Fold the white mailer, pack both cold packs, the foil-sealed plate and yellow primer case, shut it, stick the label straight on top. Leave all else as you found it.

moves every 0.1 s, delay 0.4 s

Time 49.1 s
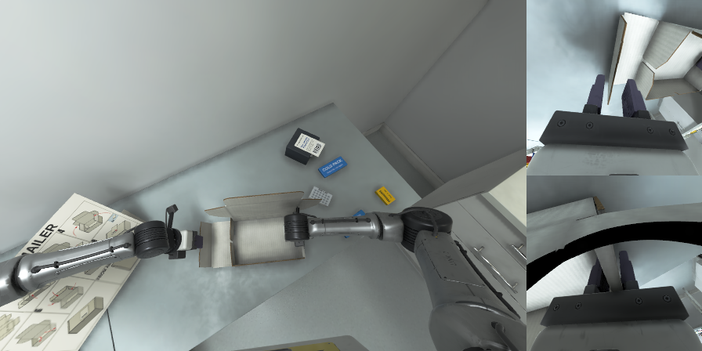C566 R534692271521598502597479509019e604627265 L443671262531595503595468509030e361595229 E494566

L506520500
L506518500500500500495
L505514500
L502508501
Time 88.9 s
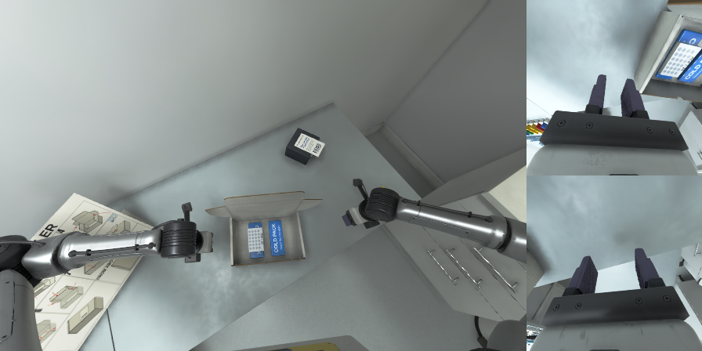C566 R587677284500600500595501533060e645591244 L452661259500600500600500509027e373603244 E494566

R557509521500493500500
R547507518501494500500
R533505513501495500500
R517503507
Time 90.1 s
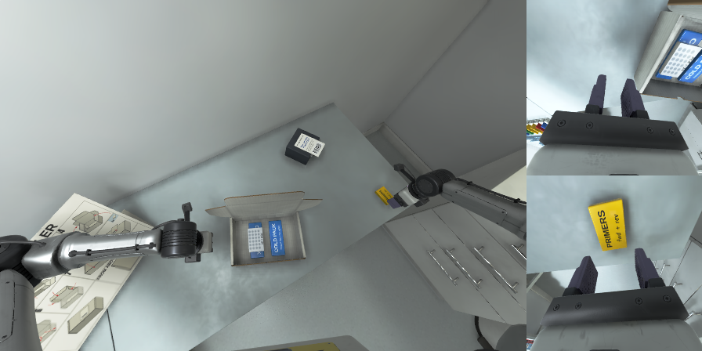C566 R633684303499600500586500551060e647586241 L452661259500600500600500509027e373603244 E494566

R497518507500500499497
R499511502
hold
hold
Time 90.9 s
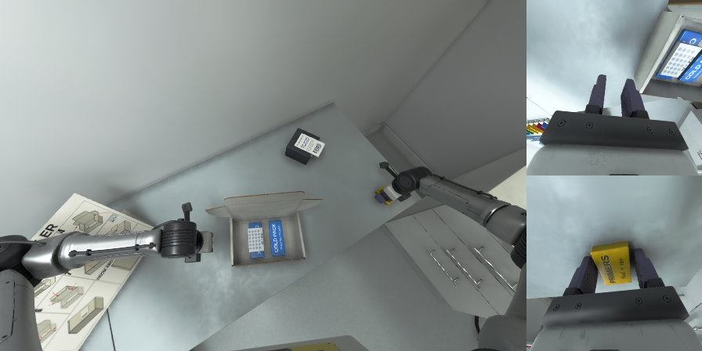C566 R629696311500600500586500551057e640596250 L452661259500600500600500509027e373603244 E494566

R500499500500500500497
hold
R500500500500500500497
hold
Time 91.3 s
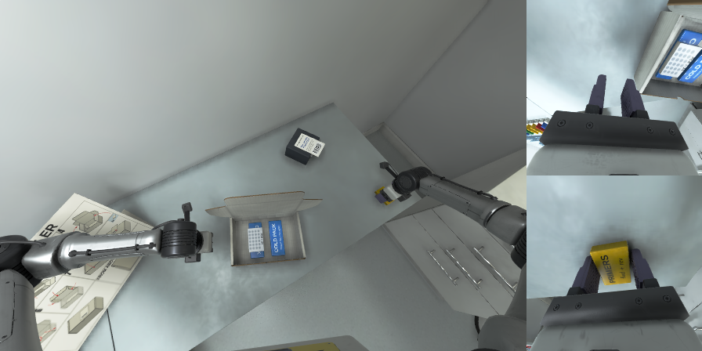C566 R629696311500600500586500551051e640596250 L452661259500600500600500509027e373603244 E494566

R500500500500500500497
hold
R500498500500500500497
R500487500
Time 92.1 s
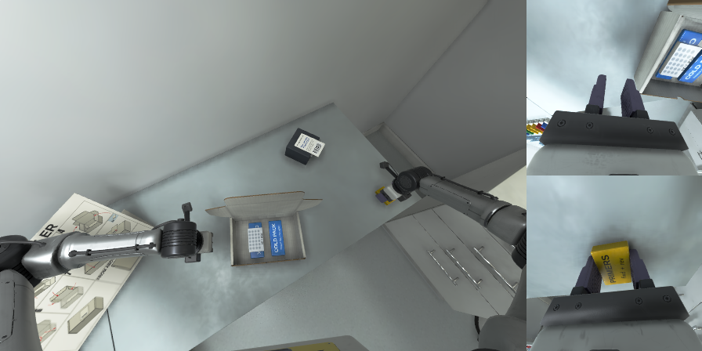C566 R629695311500600500586500551044e640596250 L452661259500600500600500509027e373603244 E494566

R447486470500508501500e505491494
R443490468499509501500
R443490469499509500500
R442490468500509500500
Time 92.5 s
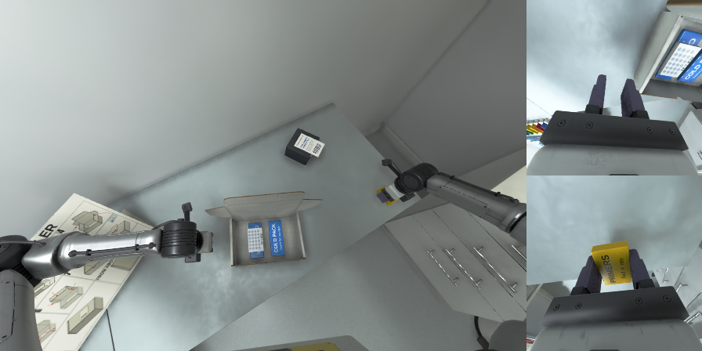C566 R621682306500600500588499547044e645589245 L452661259500600500600500509027e372603244 E494566

R442490468500509501500
R443490468500509501500
R443490468499509500500
R443490468499509500500e482522520
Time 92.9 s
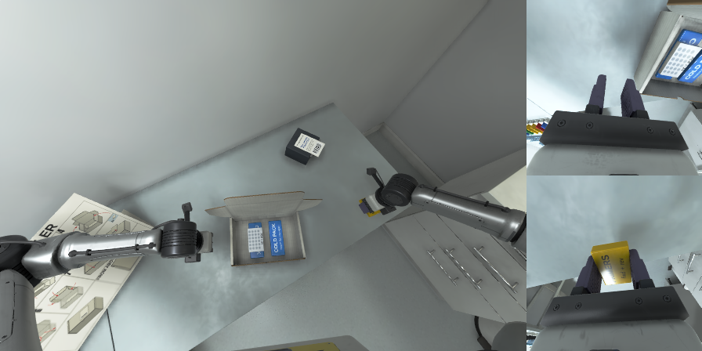C566 R597678293500600500593500536044e646587244 L452661259500600500600500509027e373603244 E494566

R442491470500509500500e477525524
R440493474500508500500
R437495480500507501500
R435498487500505501500
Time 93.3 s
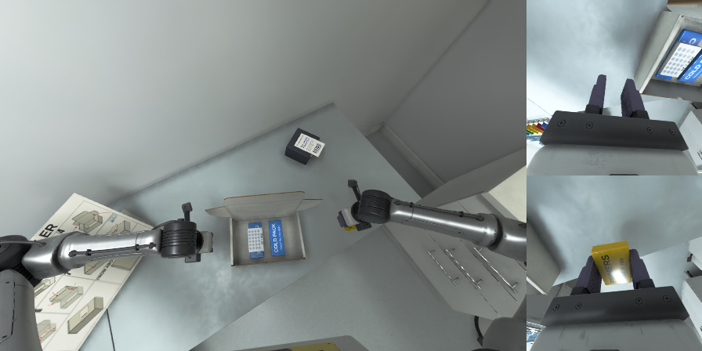C566 R573673280500600500597500523044e642594248 L452661259500600500600500509027e373603244 E494566

R435500493500503500500e444536533
R435502497499502500500e439532531
R437502498500502500500e439528525
R448502498500502501500
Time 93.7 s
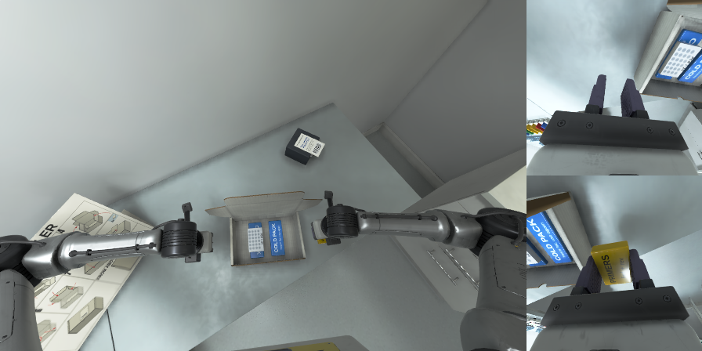C566 R547671270500600500599500513044e629607259 L452661259500600500600500509027e373603244 E494566

R462501498
R481500499
R494500500500500500500
hold
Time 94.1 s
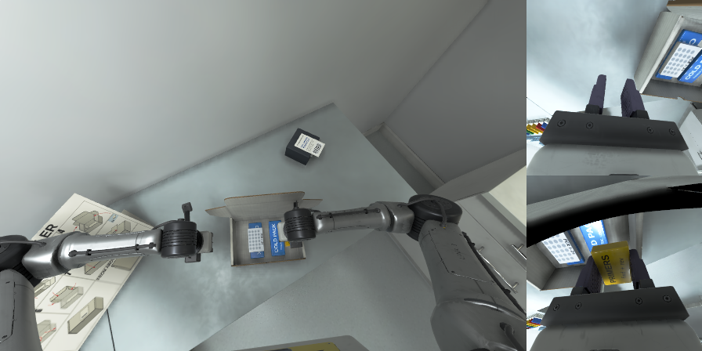C566 R520671268500600500600500509044e605621271 L452661259500600500600500509027e373603244 E494566

hold
R501513500
R501527501
R501538501
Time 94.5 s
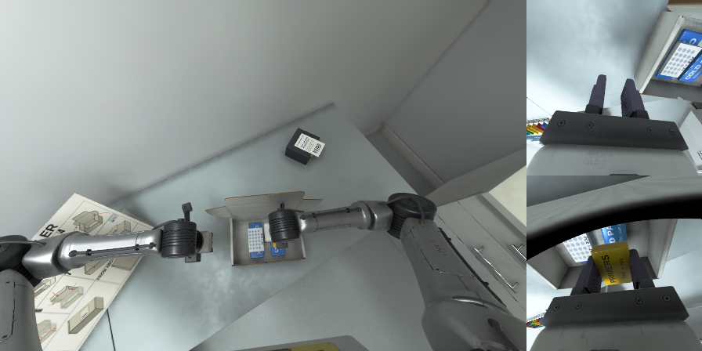C566 R513671268500600500600500508044e594625274 L452661259500600500600500509027e373603244 E494566

R500540501e497510492
R499533500
R499522501500500500514
R500511500
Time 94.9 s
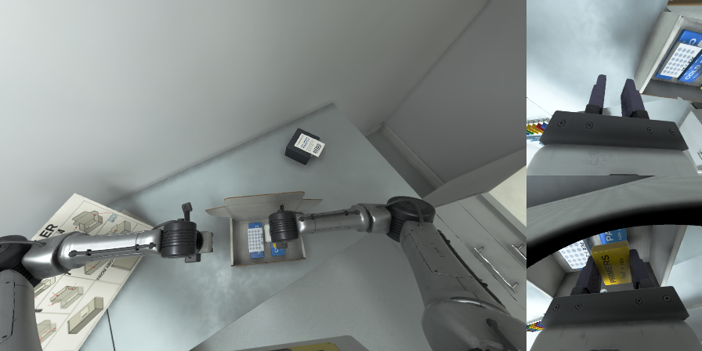C566 R513679268500600500600500508044e595627272 L452661259500600500600500509027e373603244 E494566

hold
hold
hold
hold
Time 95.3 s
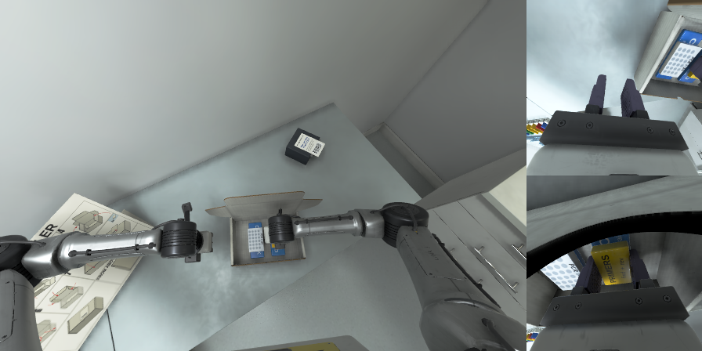C566 R513691268500600499600500508044e593630269 L452661259500600500600500509027e373603244 E494566

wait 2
R500498500 L500498500
R500493500e500493500 L500493500e500493500
R500486500e500485500 L500486500e500485500
R500479501e500479500 L500480500e500479500
R500475501e500478501 L500475500e500477500
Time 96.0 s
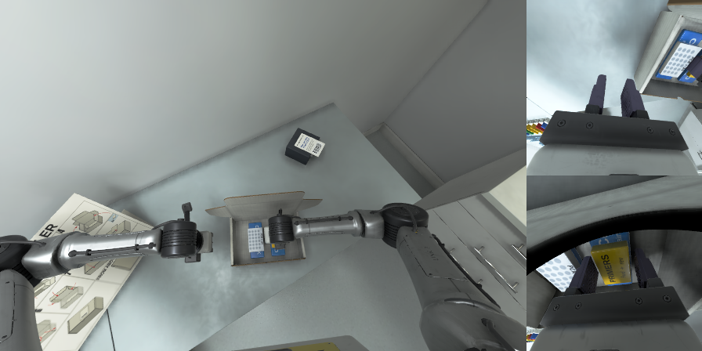C566 R513691268500600500600500508058e593630269 L452661259500600500600500509027e373603244 E494566

R500474500e500478501 L500474500e500477500
R500476500e500478501 L500476501e500478500
R500478499e500479500 L500478500e500478500
R500480500e500479500 L500479500e500479500
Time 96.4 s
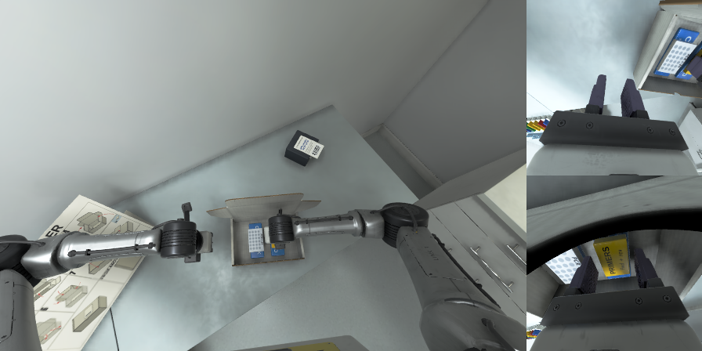C566 R513691268500600500600500508058e594630269 L452660259500600500600500509027e372603244 E494566

R500481500e500480500 L500480500e500479500
R500480500e500480500 L500480501e500480500
R500479499e500480500 L500480500e500480500
R500480500e500480500 L500481500e500480500
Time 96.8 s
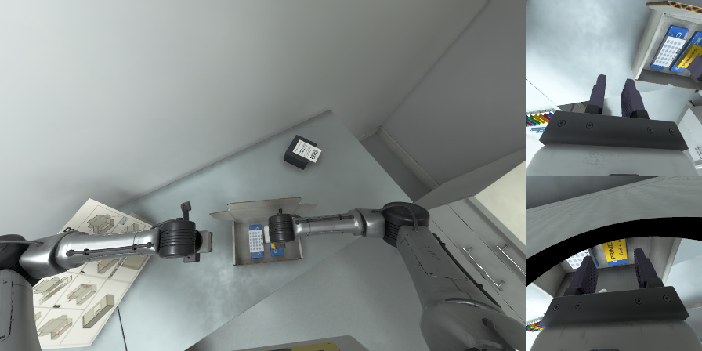C566 R513689268500600500600500508058e594630269 L452659259500600500600500509027e372602244 E494566

R500482500e499480500 L500482500e500480500
R500485500e499481499 L500485500e501481499
R500491500e499487498 L500491500e501488499
Re499495499
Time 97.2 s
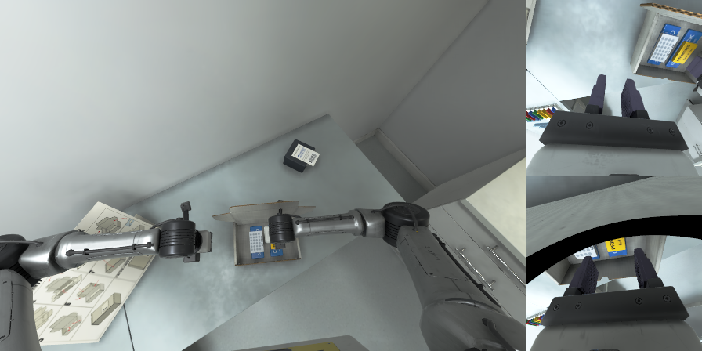C566 R513689268500600500600500508058e594630269 L452659259500600500600500509027e372602244 E494566

hold
hold
hold
R501499500500499500460 L500500500500501500491
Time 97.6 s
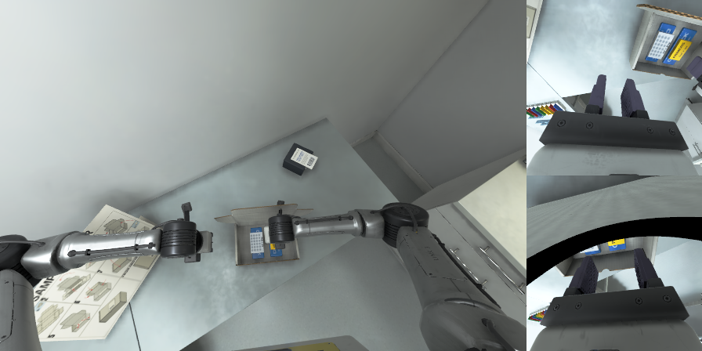C566 R513691268500600500600500508058e594630269 L452661259500600500600500509027e373603244 E494566

R507495500500495500500 L500500502500506500500
R515490500501488500500 L501500506500512500500
R526483500501480500500 L502500511500520500500
R534478500500473500500 L502500514500527500500
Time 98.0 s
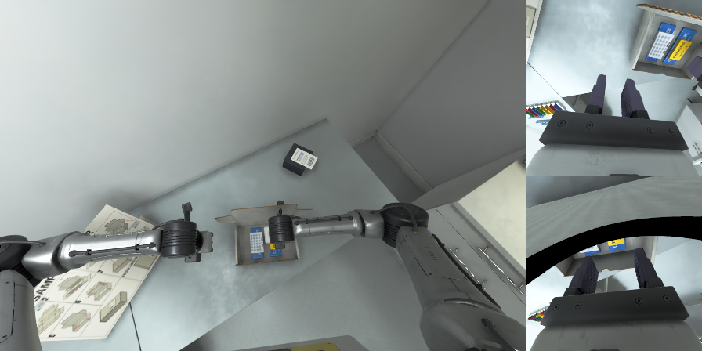C566 R513691268500600500600500509058e593630269 L452661259500600500600500509027e373603244 E494566

R538474500500469499500 L502500515500531500500
R539474500500468499500e535463505 L502500515500533500500e504488514
R536475503500468500500 L502500515500534500500
R532477508500467500500 L501499517500533500500
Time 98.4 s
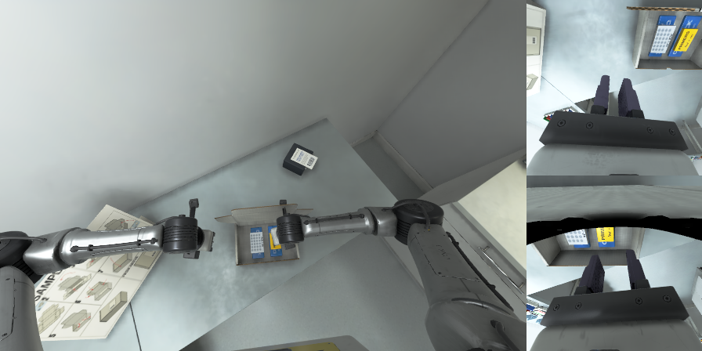C566 R521686268500600501595500530033e599626270 L453661262500600500599500487018e373602246 E494566

R524480514499467499500 L502500516500533500500
R518483520499467499500 L501500516500534500500
R513484526500467500500 L502500516500534500500
R511487529500467500500 L503501516501532500500e506489512
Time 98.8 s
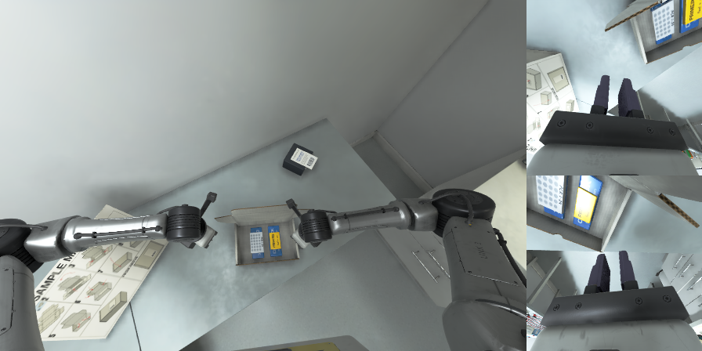C566 R536675269500600501572500570018e614611272 L453661268500600500582500442018e375598251 E494566

R507491530500468501500 L508509517501530498500
R502495529501471502500 L512516519501527496500
R495503523501479504500 L513518517501520495500
R491509516500487505500 L512516512502513496500
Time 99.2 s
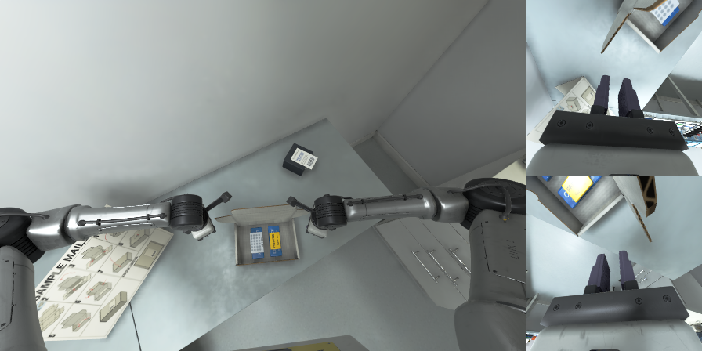C566 R544668278500600500531500595018e621599273 L454661275500600500545500411018e377594256 E494566

R492508508500494504500e495500505 L507510506501506498500
R497503503 L502503502501502499500
hold
hold
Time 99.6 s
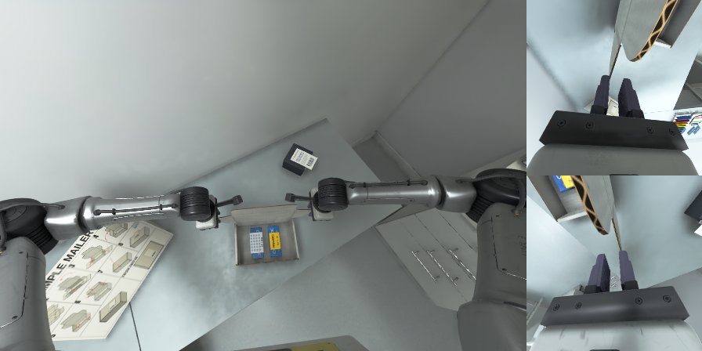C566 R544668289495600501495499600018e622593275 L459668282506600501512500401018e382594261 E494566

L500500500
hold
R500505500 L501506500
R499515500500499500500 L501515501
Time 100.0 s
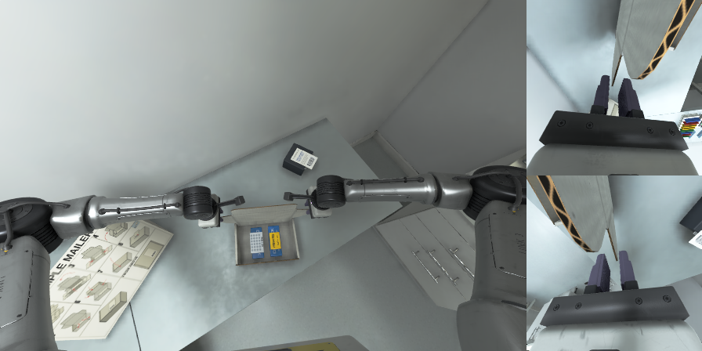C566 R542669290493600500492499600018e620592277 L460669283507600502508501400018e383595261 E494566

R499522500 L501521500499501500500
R498523501500499500500 L501523500
R499518501500499500495 L501518501500501500495
R499509500 L501509501
R500502500
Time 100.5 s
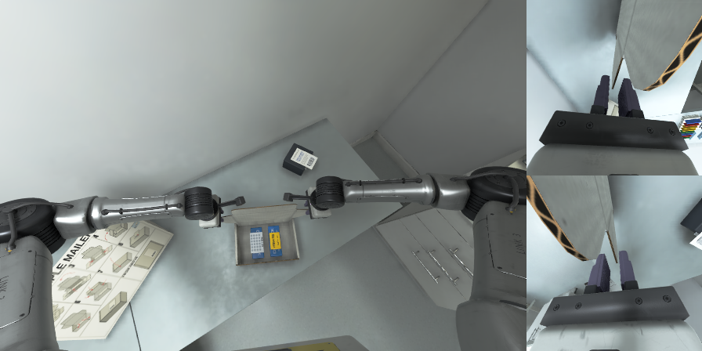C566 R542672290493600500491499600018e620594277 L460672284507600502509501400018e384597261 E494566

R500499500500500500495 L500500500
R500499500500500500496 L500500500500500500496
R500500500500500500497
R500500500500500500497 L500500500500500500497
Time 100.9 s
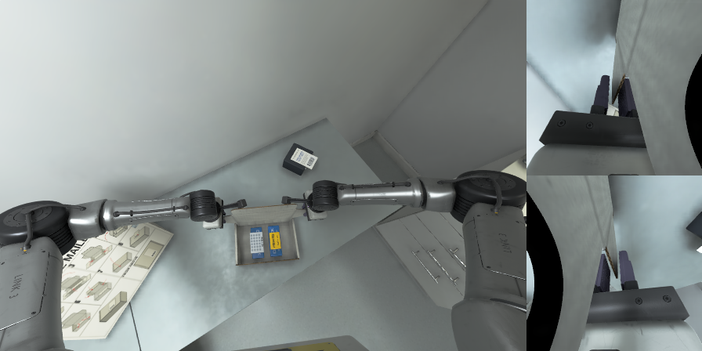C566 R542679290493600500490499600016e617598277 L461679284507600501507500400018e386600261 E494566

R500500500
R500500500500500500497 L500500500500500500497
hold
hold
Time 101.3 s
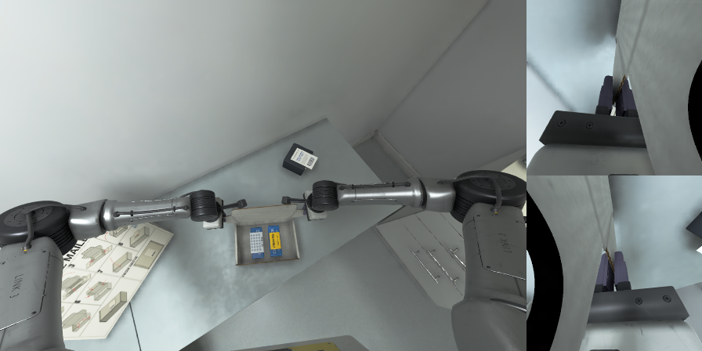C566 R542679290493600500490499600006e618598277 L461679284507600501507501400009e386600261 E494566

R500500500500500500505 L500500500500500500505
R500500499500503500500 L500500499500496500500
R500500497500510500500 L501500496500490500500e499500499
R499500493500517500500 L502500493500483500500
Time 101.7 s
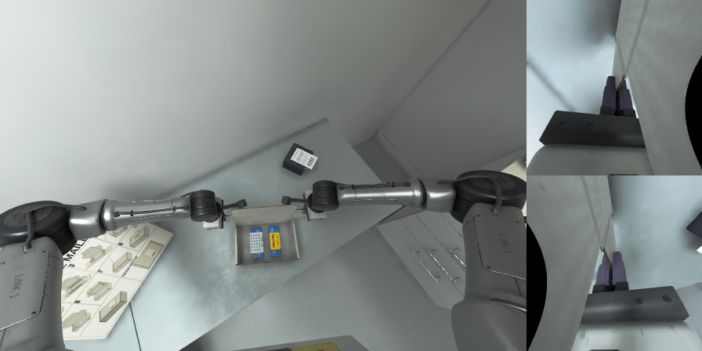C566 R542679291493600500490499600002e618598277 L461679284507600501507501400002e386601261 E494566

R499500491500523500500 L503500491499478500500
R498500489500526500500 L504500489499474500500
R497500488500528500500 L505500489500472500500
R495500489500528500500 L506500490500472500500
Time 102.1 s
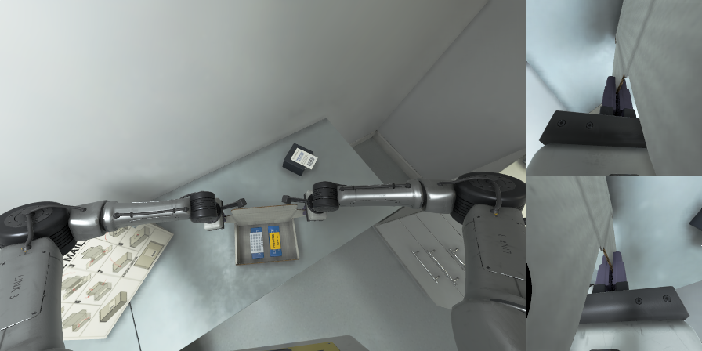C566 R542679290493600501500499600002e618598276 L461679283507600502517501401002e386601261 E494566

R495500489500528500500e498510496 L507500491499472500500
R494500490500528500500 L508500492499472500500
R493500491500528500500 L509500492500473500500
R492501491501528501500 L510500491501473500500
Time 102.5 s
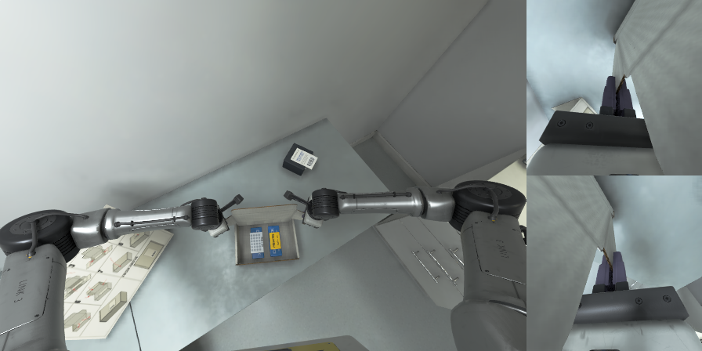C566 R541679285494600503537499593002e619602273 L462679279506600504552501414002e385605258 E494566

R491501490502527501500 L510501491502473500500e508514496
R491502490503527501500 L511502492503473499500
R490503490505526502500 L511502492505473499500
R490504489507526503500 L512503490507474498500
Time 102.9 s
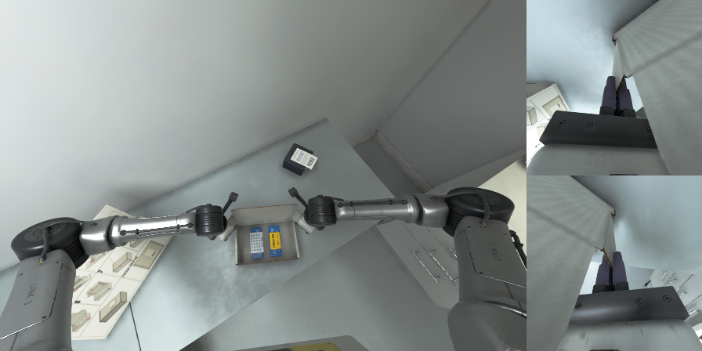C566 R538679281495600506571499571002e618607271 L466679275504600507581501441002e386611255 E494566

R490505487509526504500 L512504490508474498500
R491507487511524504500e492522486 L512506489511476497500
R492509486514522505500e492523483 L511508488514478497500
R494513484518517506500e494524478 L509513484518484498500
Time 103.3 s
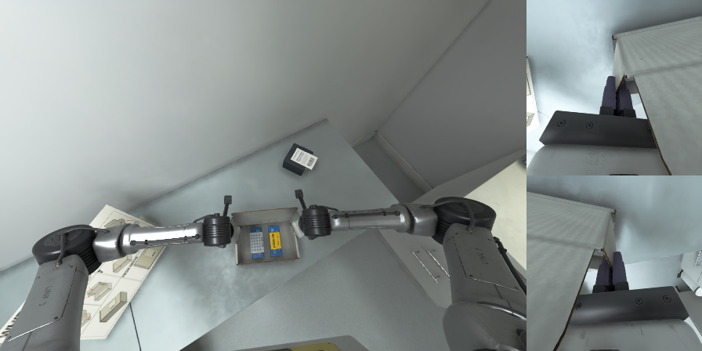C566 R535680277497599513592498539002e616615268 L470680272501599514597502478002e390618252 E494566

R498518481522509505500 L505517482523492500500
R502521481525500502500 L502520480525500502500e507519478
R504522482526495499500 L499522481525505505500e507516482
R504520486523494498500 L498521485522506506500e507514485
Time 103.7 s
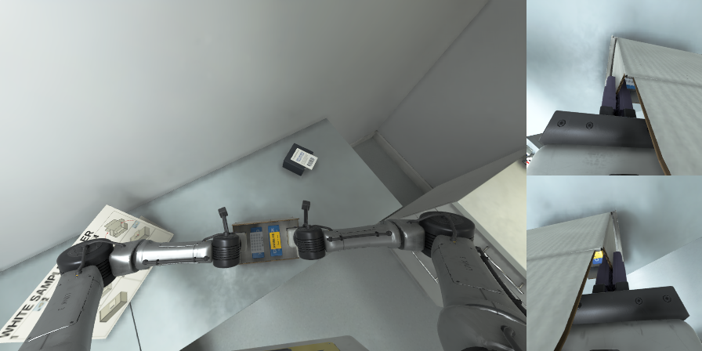C566 R531683271498595532600501505003e613624261 L475683267497595532599499512002e394629245 E494566

R503517489519495498500 L499517489518504505500e507512487
R502511494513497499510 L499512494512503503500
R501505497 L500506498506501501500
hold
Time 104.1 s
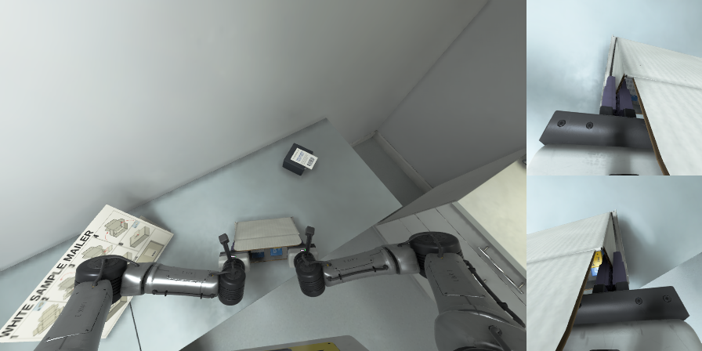C566 R532691264495577564600501506003e612633250 L475691259494577563599499510002e398637237 E494566

hold
hold
hold
R500498498500500500505
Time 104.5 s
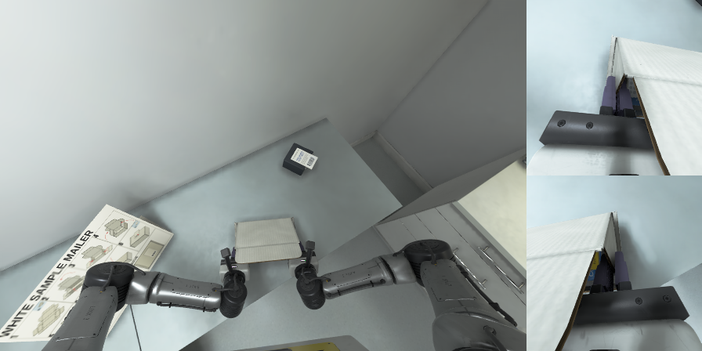C566 R532695262493566574600499510012e610637246 L475695257494567574600501507002e400640233 E494566

R501493493
R502488486
R502482480e503501494 L500500500
R508483481495500501500e511494497
R519489489485500503500e526479502
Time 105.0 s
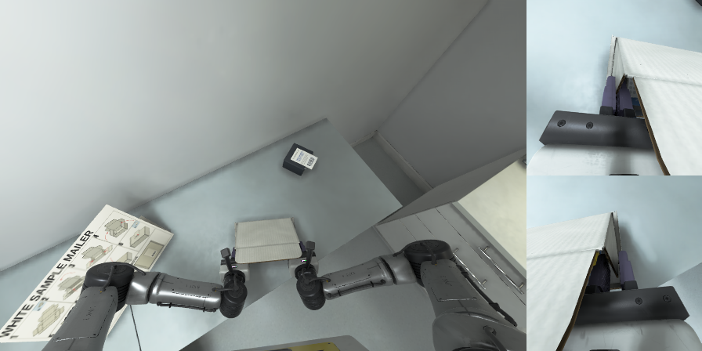C566 R532695261494567574600499509018e610637246 L475695257494567574600501507002e400640233 E494566

R530494496476500505500e538464504
R533495498473500506500e542456505
R533494496472500506500e540452504
R533493495472500506500e537450502
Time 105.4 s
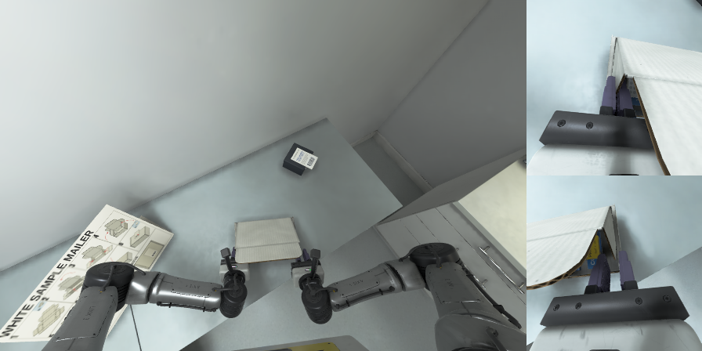C566 R535688253493571570600501510018e613636244 L475695257494567574600501507002e400640233 E494566

R531493496472501507500
R527492496472501509500
R518492497475502513500
R506491498479505517500
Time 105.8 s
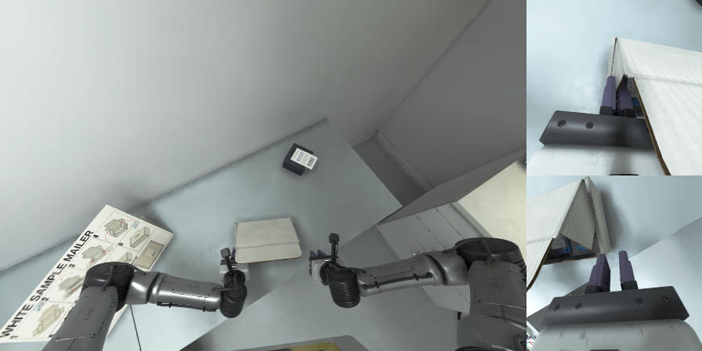C566 R548686252486591538599512507018e629619245 L475695257494567574600501507002e400640233 E494566

R496491498481507520500
R491491499482508522500
R491492500485507521500e502486505
R492492501488507518500e500488508
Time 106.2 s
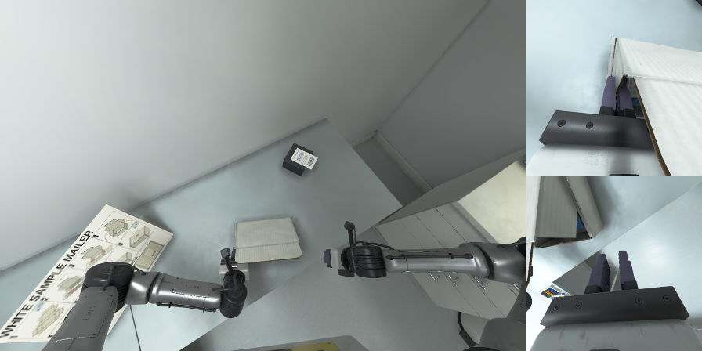C566 R558682250471596503596529497018e641600244 L475695257494567574600501507002e400640233 E494566

R493493501489506515500e499493507
R493494500490505514500e500500500
R493494500490505514500e501505494
R494493500490506514500e502509487
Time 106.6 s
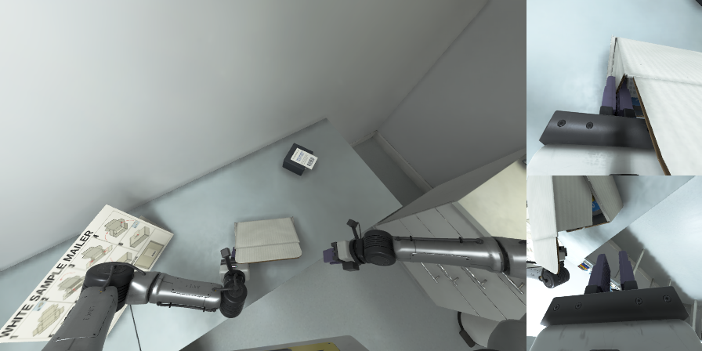C566 R555679250443581487582553478018e644592243 L475695257494567574600501507002e400641233 E494566

R493492500489506515500e503513482
R492491501487507518500e501518480
R490489502485508521500
R490488503485509523500
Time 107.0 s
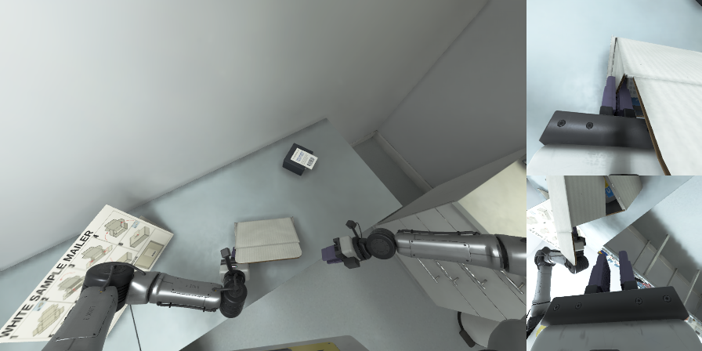C566 R552676251427566481567564463018e645591244 L475695257494567574600501507002e400640233 E494566

R488488504486509523500e495524484
R482492504489509522500e491532481
R475496503492509520500e486537481
R474498502495508516500e484537480
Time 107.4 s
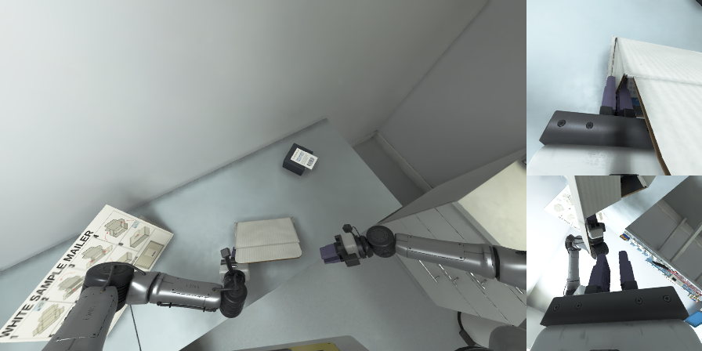C566 R548672251411540480544570444018e645598236 L475695257494567574600501507002e400640233 E494566

R479499502497506512500e486531481
R488501501e491518488
R496500500500501502500e496506496
hold
